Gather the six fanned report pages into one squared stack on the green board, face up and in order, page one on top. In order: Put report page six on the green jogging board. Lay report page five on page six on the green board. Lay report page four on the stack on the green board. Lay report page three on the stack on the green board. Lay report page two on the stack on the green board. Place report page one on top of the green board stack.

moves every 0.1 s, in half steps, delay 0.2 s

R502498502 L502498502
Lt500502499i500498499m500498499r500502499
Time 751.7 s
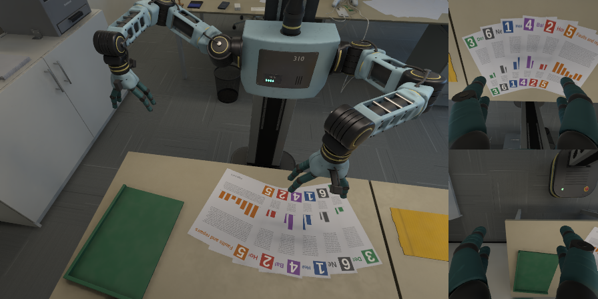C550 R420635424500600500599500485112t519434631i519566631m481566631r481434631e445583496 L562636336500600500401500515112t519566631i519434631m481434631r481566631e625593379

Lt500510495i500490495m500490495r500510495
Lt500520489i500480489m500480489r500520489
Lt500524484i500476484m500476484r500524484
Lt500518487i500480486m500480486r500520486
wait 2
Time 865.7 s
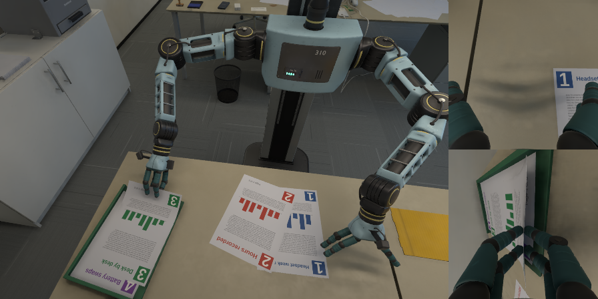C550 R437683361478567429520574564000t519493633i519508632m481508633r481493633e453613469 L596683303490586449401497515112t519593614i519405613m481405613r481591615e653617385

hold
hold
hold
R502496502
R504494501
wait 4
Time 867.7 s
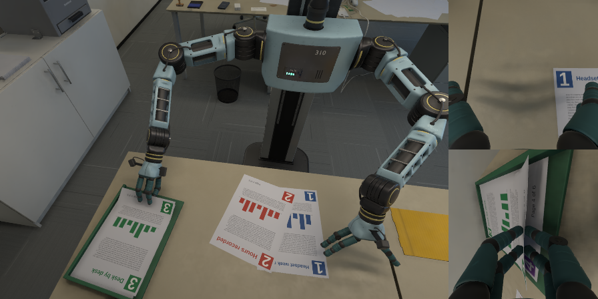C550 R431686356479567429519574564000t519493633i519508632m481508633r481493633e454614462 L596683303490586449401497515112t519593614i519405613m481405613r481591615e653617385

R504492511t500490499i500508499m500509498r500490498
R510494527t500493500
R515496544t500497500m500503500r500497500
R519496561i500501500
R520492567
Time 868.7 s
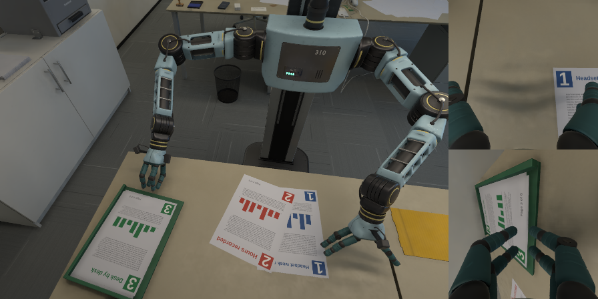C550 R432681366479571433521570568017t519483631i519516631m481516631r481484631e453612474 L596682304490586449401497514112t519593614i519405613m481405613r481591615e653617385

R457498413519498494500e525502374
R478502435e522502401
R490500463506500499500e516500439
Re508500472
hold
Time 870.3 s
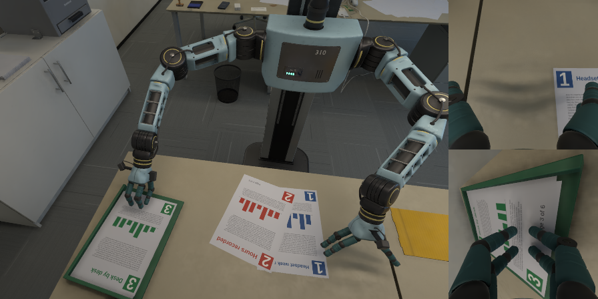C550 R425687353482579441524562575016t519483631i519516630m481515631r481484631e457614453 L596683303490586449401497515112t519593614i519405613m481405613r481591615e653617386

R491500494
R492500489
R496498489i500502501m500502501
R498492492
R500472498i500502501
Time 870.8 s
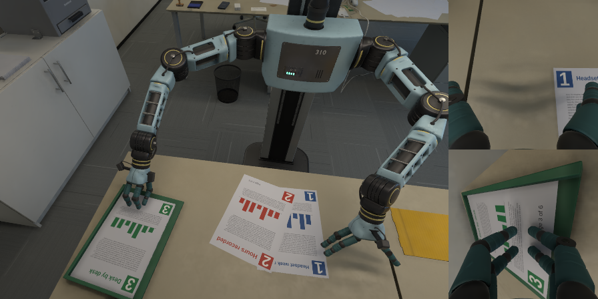C550 R423687352480579442526562574015t519483631i519515631m481515631r481484631e458615451 L596683304490586449401497515112t519593614i519405613m481405613r481591615e653617385

R500452500i500502501
R502452502i500501500
R503466504i500500499m500500499
hold
hold
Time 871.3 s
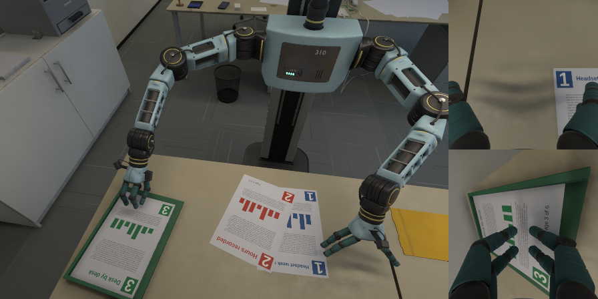C550 R422682352480579442526562574017t519483631i519517632m481517632r481484631e457612453 L596683303490586449401497515112t519593614i519405613m481405613r481591615e653617386

hold
R523488501504500497500t500494500i500507500m500507500r500493500
R547478502507500492500t500482500i500518500m500518500r500481500
R582466501509498486500t500471500i500529500m500529500r500470500
R607462502512498479500t500465500i500536500m500536500r500464500
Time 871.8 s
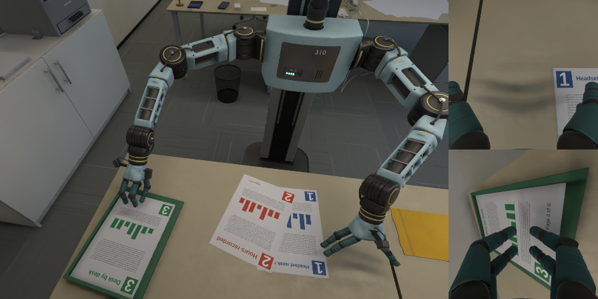C550 R425680352481580443527560575030t519476631i519523631m481523631r481478631e457611453 L596683303490586449401497515112t519593614i519405613m481405613r481591615e653617386

R625466501515498476500t500468500i500534500m500534500r500466500
R635474500517498474500i500524499m500524499r500477499
R639484502519498472500t500490499
R641492501519498472500
R641496501519498472500i500501500
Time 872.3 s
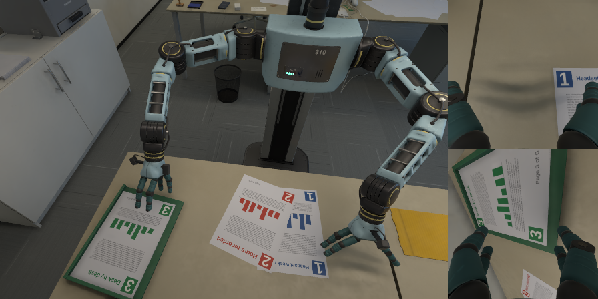C550 R448674351494587450534549580112t519435631i519565631m481565631r481436632e457608453 L596683303490586449401497514112t519593614i519405613m481405613r481591615e653617386

R641496501519498472500e515490462 Le495502497
R642498503519498472500r500499500
R642502503519498472500
R642506503519498472500
R639510502519498472500
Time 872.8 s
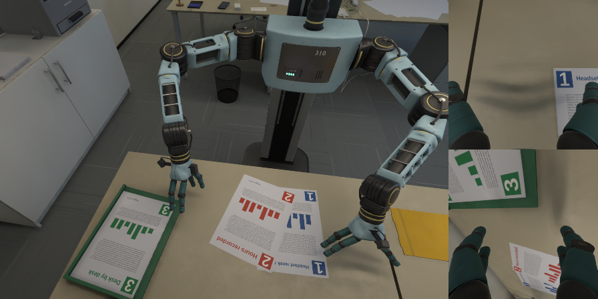C550 R475674352511591461541531585112t519434631i519566631m481566631r481434631e459607447 L596683303490586449401497514112t519593614i519405613m481405613r481591615e653617385

R637516502519498472500
R637522502517498472500
R635528502517498472500
R631532503517498472500
R615530503515498476500e537520453
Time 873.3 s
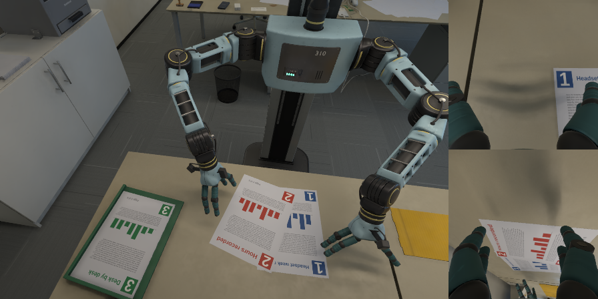C550 R505679352531591474545511589112t519434631i519566631m481566631r481434631e464609438 L596683303490586449401497514112t519593614i519405613m481405613r481591615e653617385

R595526503512498481500e534518458
R562516501e523510475
R533510503503500493500
hold
R505500503500500498500
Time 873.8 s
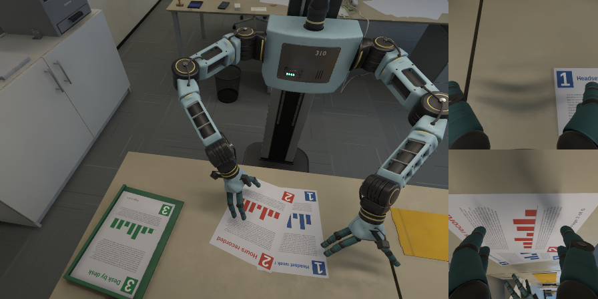C550 R520683352540590480545500590112t519434631i519566631m481566631r481434631e470612431 L596683303490586449401497514112t519593614i519405613m481405613r481591615e653616385

hold
hold
R500518502
R500536502
R500544502 L500498502
R500538502
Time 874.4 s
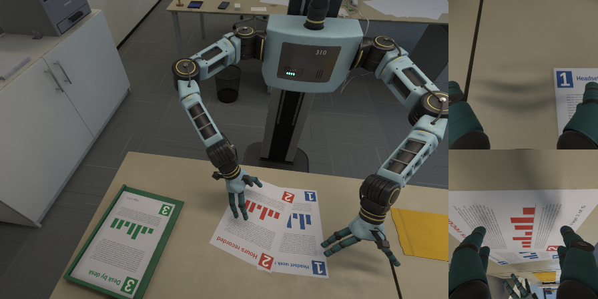C550 R520684352540589480545500590112t519434631i519566631m481566631r481434631e470613431 L596683303490586449401497515112t519593614i519405613m481405613r481591615e653616385

R500524502
R501514504
R507506515
R515504532
R525504550500498500500
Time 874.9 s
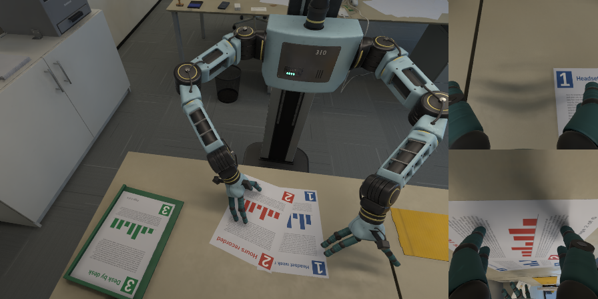C550 R520690352540589480545500590112t519434631i519566631m481566631r481434631e471616430 L596682303490586449401497515112t519593614i519405613m481405613r481591615e653616385

R532504567500496500500
R542504575500490500500i500501500
R547504580500486500500t500501501
R549504580500482500500
R549504578500480500500
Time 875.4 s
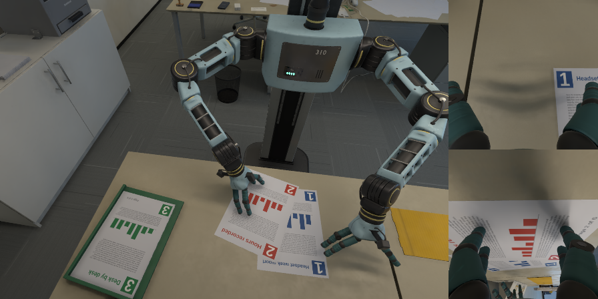C550 R526690362541589481542500591112t519433631i519566631m481566631r481434631e467614435 L596683303490586449401497515112t519593614i519405613m481405613r481591615e653616385

R543504569500480500500e492494510
R537502558500484500500
R525488540i500502499
R516470525t500501500
R512446520495498505500
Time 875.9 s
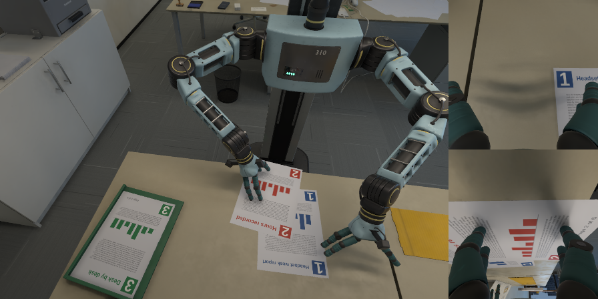C550 R534690374543589486531500595112t518434631i519566632m481566631r481434631e465613437 L596683303490586449401497515112t519593614i519405613m481405613r481591615e653616385

R515434523492502510500t500506500i500494500m500493501r500506500
R526448535484504522500t500511500i500487501m500487501r500512500
R532472546477506529500t500511499i500488500m500488500
R540492553474508534500t500510499i500489499m500490499r500510499
R542500557471508537500t500511499i500490499m500490499r500510499e529480461
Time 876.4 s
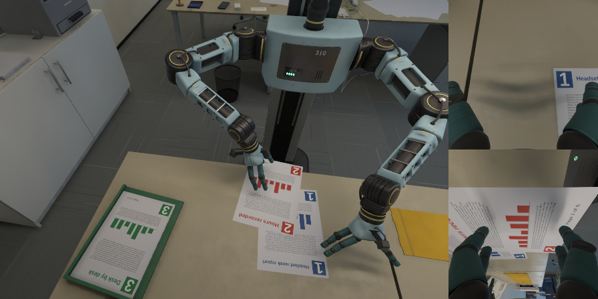C550 R537681379536591481531507595100t518443632i519559632m481558632r481442632e464607439 L596682303490586449401497515112t519593614i519405613m481405613r481591615e653616385

R545504558471510537500t500512500i500489500m500489500r500511500e540484447
R545504558469510537500t500513500i500487500m500488500r500512500
R544504556469510537500t500513500i500487500m500488500r500512500
R542506557469510535500t500512500i500488500m500488500r500512500
R542506557469510535500t500505500i500488500m500488500r500512500
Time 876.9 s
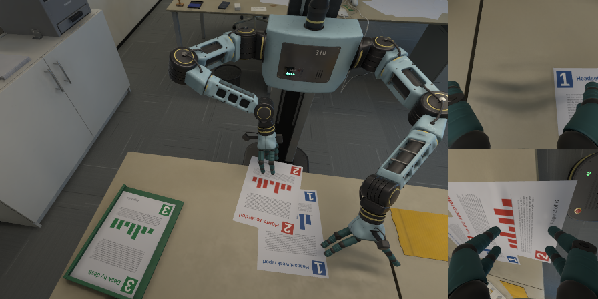C550 R546682391508591460531535588061t518463631i519540631m481540631r481459631e472604429 L596683303490586449401497514112t519593614i519405613m481405613r481591615e653616385

R542506557469510535500t500505500i500495500m500495500r500505500
R539504551472508532500i500495500m500495500r500505500
R533502542477506527500t500504499i500495499m500495499r500505499
R520500528485504517500t500510498i500485497m500484497r500516497
Rt500503499i500495499m500495499r500505499
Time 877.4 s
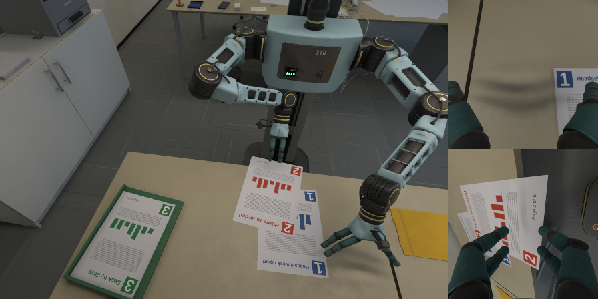C550 R552683400487582445526557578043t518471631i519530631m481530631r481469631e492610414 L596683303490586449401497514112t519593614i519405613m481405613r481591615e653616385

R504500507t500498501i500502501m500503501r500498501
hold
Ri500505501m500505501
hold
Rt500499500r500499500
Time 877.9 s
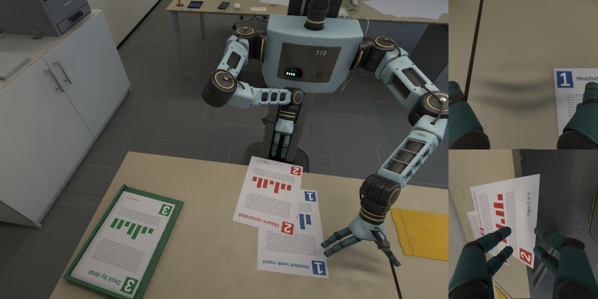C550 R554683402481579441523562575038t518472631i519527631m481528631r481473631e497612412 L596683303490586449401497515112t519593614i519405613m481405613r481591615e653616385

hold
R498500502
R496502503
hold
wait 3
R500524500e510506498
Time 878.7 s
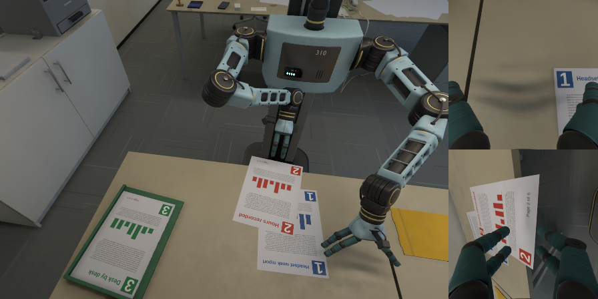C550 R554683402481579441523562575041t518472631i519528631m481528631r481472631e497612412 L596683303490586449401497515112t519593614i519405613m481405613r481591615e653616385

R499550496500502500500
R499568496
R497570495t500505500i500495500m500495500r500505500
R496550491
R492526481t500505500i500495500m500495500r500505500
R491506477t500502500i500498500m500498500r500502500
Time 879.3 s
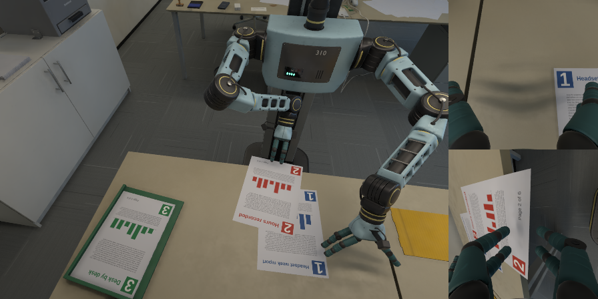C550 R554693401481579442524562575036t518474631i519526631m481526631r481474631e500617412 L596683303490586449401497515112t519593614i519405613m481405613r481591615e653616385

R491494475t500503499i500495499m500494499r500506499
R492486481t500502500i500497500m500497500r500503500
R495480485t500503499i500496499m500495499r500505499
R496476489t500499500i500501500m500501500r500500501
R496474493t500502500i500496499m500495499r500505499
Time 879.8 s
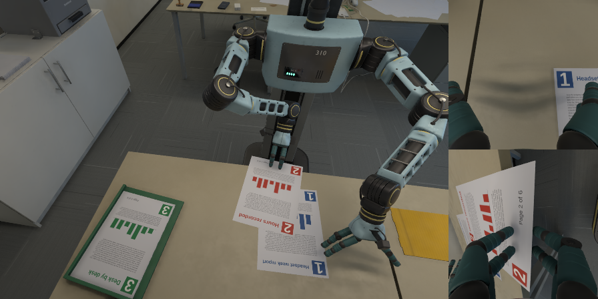C550 R552694397481579442524561575026t518479631i519521631m481520631r481480631e497615412 L596683303490586449401497515112t519593614i519405613m481405613r481591615e653616385

R497474496t500503501i500497501m500496501r500504501
R498476500r500505500
R498478500t500504501i500497501m500496501r500504501e498482500
R500482500t500505500i500496500m500495500r500505500
R500486502t500506500i500495500m500494500r500506500
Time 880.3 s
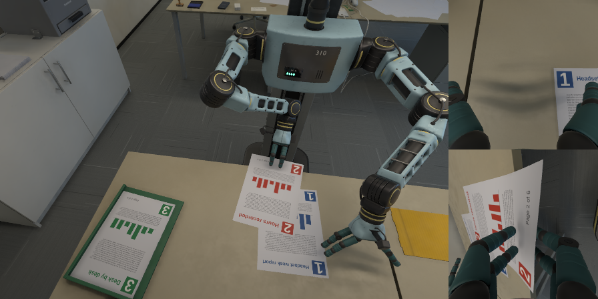C550 R552689396481579442524561575019t518482631i519518631m481516631r481485631e495612413 L596683303490586449401497515112t519593614i519405613m481405613r481591615e653616385

R500490502t500506500i500495500m500494500r500506500
Rt500506500i500495500m500494500r500506500
R498494502t500506500i500495500m500494500r500506500
Rt500506500i500495500m500494500r500506500
R500496502t500506500i500495500m500494499r500507499
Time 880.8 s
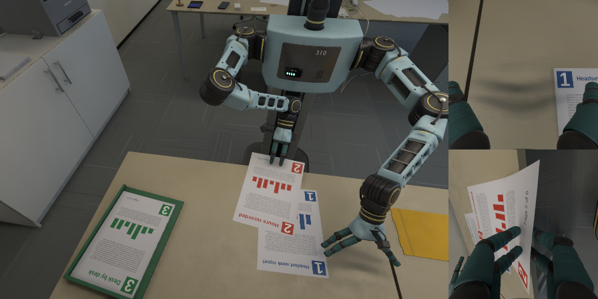C550 R552687396481579442524561575004t518491631i519511631m481508631r481492632e495611413 L596683303490586449401497515112t519593614i519405613m481405613r481591615e653616385

R500496502t500506500i500495500m500492499
R500496502t500506499i500493499r500507498
R500494502i500492499m500496498r500505498
R498490502t500507497i500492497m500491496r500510496
R497476496t500509496i500491496m500489495r500512495
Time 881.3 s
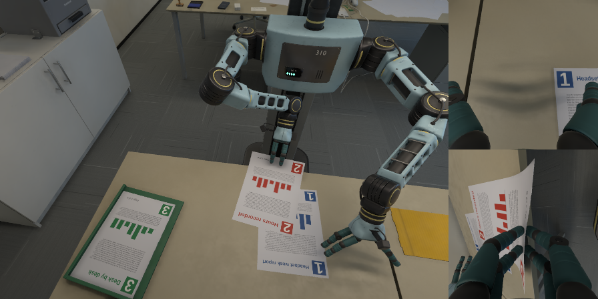C550 R552686396481579442524561575000t518495633i519509633m481507633r481492634e495610413 L596683303490586449401497515112t519593614i519405613m481405613r481591615e653616385

R496456491502500500500
R494430481
R490408471504500499500
R488392462504500499500e459432527
R484384454504500497500e456430534
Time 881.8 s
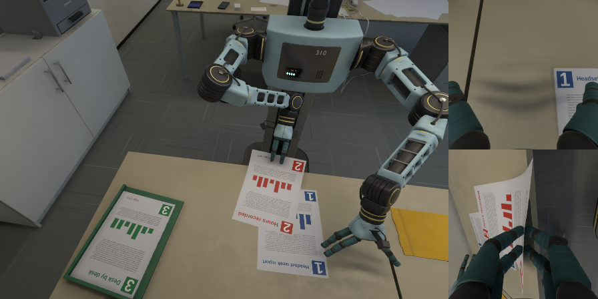C550 R551679394481580442524561576000t518495633i519509633m481507633r481493633e492605414 L596683303490586449401497515112t519593614i519405613m481405613r481591615e653616385

R482380444504500497500
R479378437
R477380431502500500500
R477380429
R476380425
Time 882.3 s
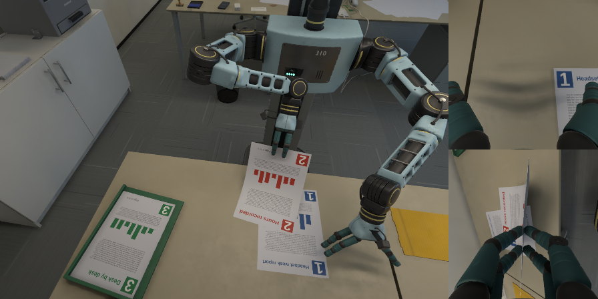C550 R548656383482581445525558577000t518495633i519509633m481507633r481493633e483592421 L596683303490586449401497515112t519593614i519405613m481405613r481591615e653616385

R476382425498500500500
R474384424e497462517
R474384424496500501500e505462513
R471384422494500501500
R466390423
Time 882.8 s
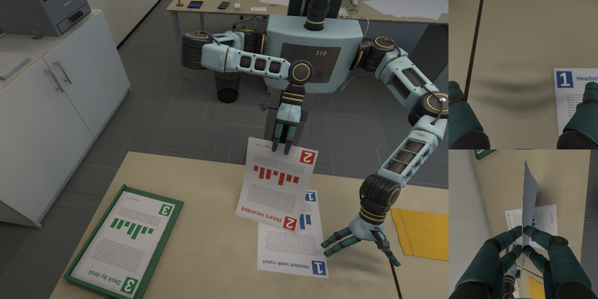C550 R543633368482582445525558578000t518495633i519509633m481507633r481493633e482585425 L596683303490586449401497515112t519593614i519405613m481405613r481591615e653616385

R442410428492500502500
R417436434490500502500
R392462441490500502500
R375482448491500504500
R368494454491500504500
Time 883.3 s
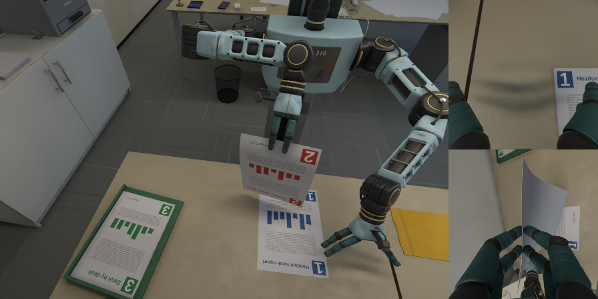C550 R533615353482579442524561576000t518495633i519509633m481507633r481493633e479582429 L596683303490586449401497515112t519593614i519405613m481405613r481591615e653616385

R365498459491500504500
R364500463491500504500e450524545
R362502467490500502500
R361504472491500504500
R360506476491502504500
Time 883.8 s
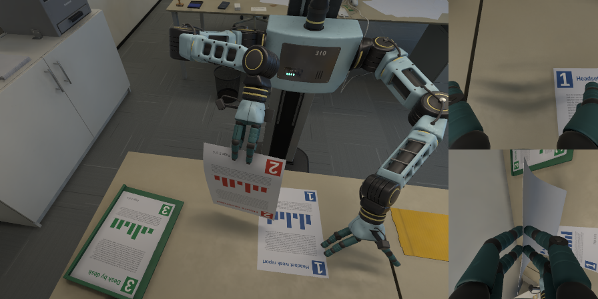C550 R507614344480576438523565572000t518495633i519509633m481507633r481493633e469587437 L596683303490586449401497515112t519593614i519405613m481405613r481591615e653616385

R359506482493502504500
R360508486492502502500
R360508493492500502500
R360510495493500504500
R359510499493500504500e480518533
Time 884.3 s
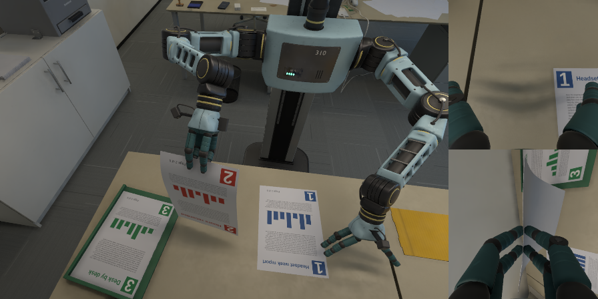C550 R479616339479572434522569569000t518495633i519509633m481507633r481493633e462593446 L596683303490586449401497515112t519593614i519405613m481405613r481591615e653616385

R359512499493500504500
R359510499493502504500
R363510500493502504500
R380508501
R402506500494500501500
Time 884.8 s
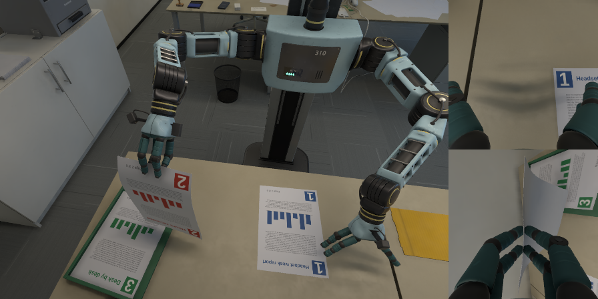C550 R451618338478569431521572566000t518495633i519509633m481507633r481493633e458597451 L596683303490586449401497515112t519593614i519405613m481405613r481591615e653616385

R437502501
hold
hold
hold
hold
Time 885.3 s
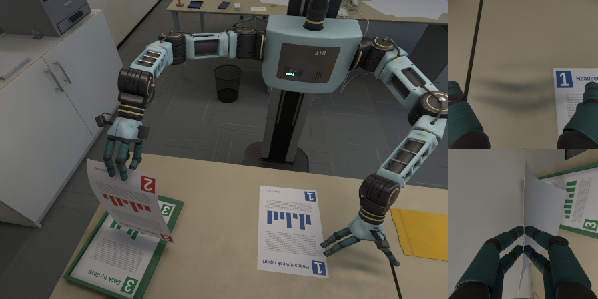C550 R436619338478567429521574564000t518495633i519509633m481507633r481493633e458598452 L596683303490586449401497515112t519593614i519405613m481405613r481591615e653616385

hold
hold
hold
R507498503
hold
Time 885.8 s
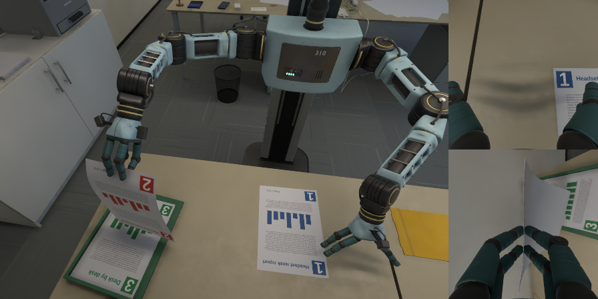C550 R435619338478567429520574564000t518495633i519509633m481507633r481493633e458598452 L596683303490586449401497515112t519593614i519405613m481405613r481591615e653616385

hold
hold
hold
hold
R506508519502500500500
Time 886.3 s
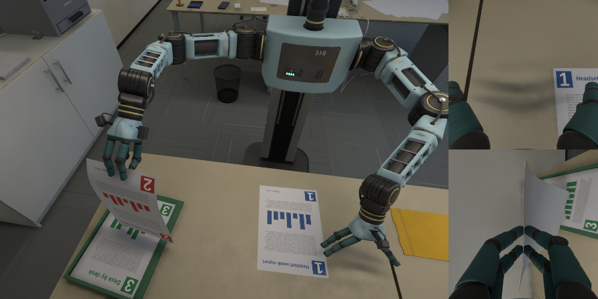C550 R436619338478567429520574564000t518495633i519509633m481507633r481493633e458598452 L596683303490586449401497515112t519593614i519405613m481405613r481591615e653616385

R511518541504500499500
R515534570506500499500
R522548594508500498500
R524558607510500498500
R529566610509500496500
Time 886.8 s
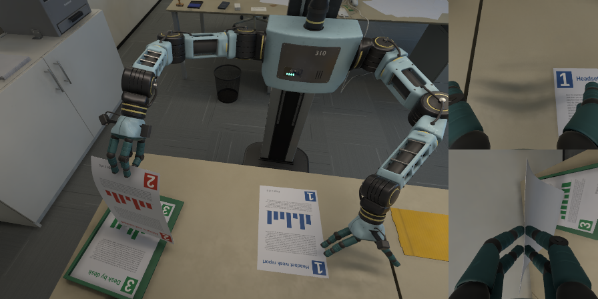C550 R437623344478568430521573565000t518495633i519509633m481507633r481493633e455601460 L596683303490586449401497515112t519593614i519405613m481405613r481591615e653616385

R530576604
R530588596507498496500
R524602575
R517614554502500500500
R510624531498500500500
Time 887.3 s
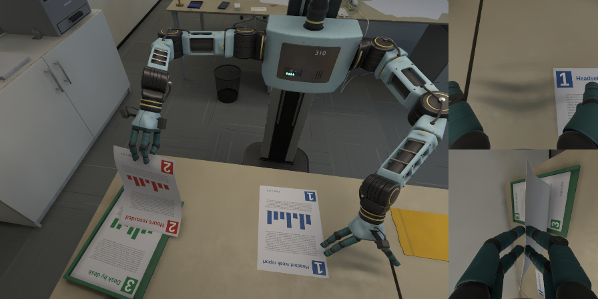C550 R442637364479572434522570568000t518495633i519509633m481507633r481493633e453607478 L596682303490586449401497515112t519593614i519405613m481405613r481591615e653616385

R503630516496500501500
R496630499494498501500
R489628488492498502500
R483620475493500504500
R479610466493500504500e499512437
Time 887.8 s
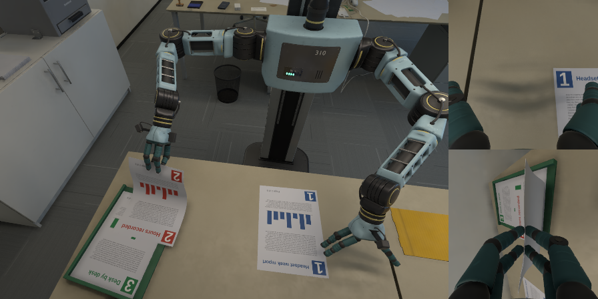C550 R443662368478570432521571567000t518495633i519509633m481507633r481493633e453610481 L596683303490586449401497515112t519593614i519405613m481405613r481591615e653616385

R476590464e502512430
R479566466494500501500e504508440
R485540477
hold
hold
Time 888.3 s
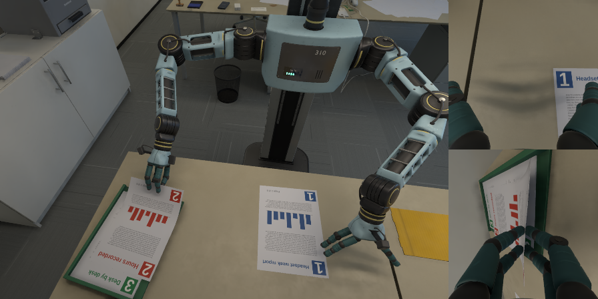C550 R438681362478567429521574564000t518495633i519509633m481507633r481493633e453612470 L596683303490586449401497515112t519593614i519405613m481405613r481591615e653616385

hold
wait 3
R500498500
hold
hold
hold
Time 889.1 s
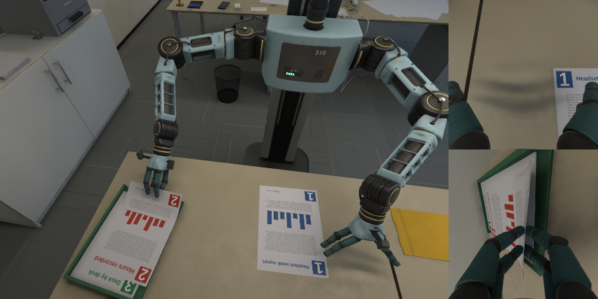C550 R437683361477567429521574564000t518495633i519509633m481507633r481493633e453612469 L596683303490586449401497515112t519593614i519405613m481405613r481591615e653616385

R495500495
R488504490
R480510484
R473514479
R473516477
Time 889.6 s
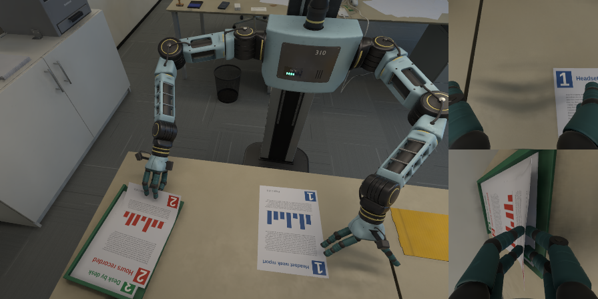C550 R436684359478567429521574564000t518495633i519509633m481507633r481493633e454612467 L596682303490586449401497515112t519593614i519405613m481405613r481591615e653616385

R477512480
R485504489
R493496495t500507497
R498490498t500503498i500494497m500494497r500506497
R502488502t500495499i500501498m500503498r500498498
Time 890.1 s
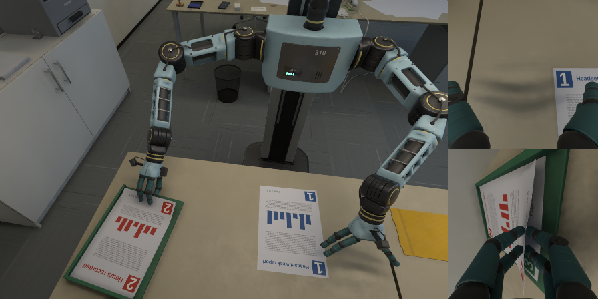C550 R431686356478567429520574564000t518495633i519509633m481507633r481493633e454613462 L596683303490586449401497515112t519593614i519405613m481405613r481591615e653616385

R503490505t500489498i500506498m500508498r500492498
R506492511t500489499i500507499m500509498r500491498
R510494527
R513496544t500497500i500503500
R519496561
